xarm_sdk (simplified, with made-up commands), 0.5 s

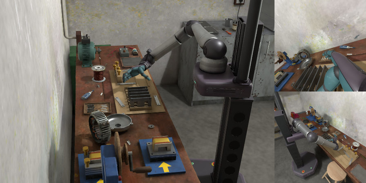R 467 -170 126, -19 92 -34, 97 23 9, 96, tips 15 -27 114, 21 121 115, 4 122 116, -12 122 111, -29 118 91. Base. Camera 387 1650 994, 4 -89 -46, -100 -5 2
arm.set_servo_cartesian([467.1, -169.7, 126.1, 164.4, -69.5, 118.0])
arm.set_gripper_position(850)
arm.move_thumb(15.3, -27.2, 114.1)
arm.move_index(21.2, 120.9, 114.7)
arm.move_middle(4.0, 121.6, 115.5)
arm.move_ring(-12.2, 122.3, 111.5)
arm.move_little(-28.6, 118.3, 91.0)
base.move(0.0, 0.0, 0.0)

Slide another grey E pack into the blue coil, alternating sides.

arm.set_servo_cartesian([469.7, -180.5, 119.1, 161.3, -72.4, 120.5])
arm.move_thumb(15.2, -27.9, 114.2)
arm.move_index(21.2, 121.1, 114.6)
arm.move_middle(4.0, 121.1, 116.0)
arm.move_ring(-12.2, 122.1, 111.6)
arm.move_little(-28.3, 118.7, 91.3)
base.move(0.1, -0.1, 0.0)
